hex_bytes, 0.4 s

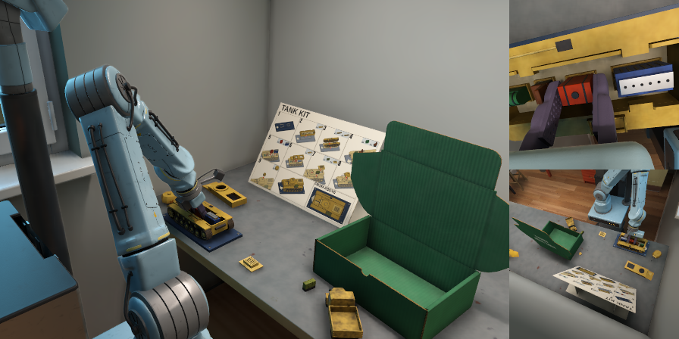R -138 610 1050, 31 90 30, 68 1 -74, 31. Camera 663, 1 41 91, 100 -1 0

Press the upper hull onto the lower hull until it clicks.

87880471A800800800913
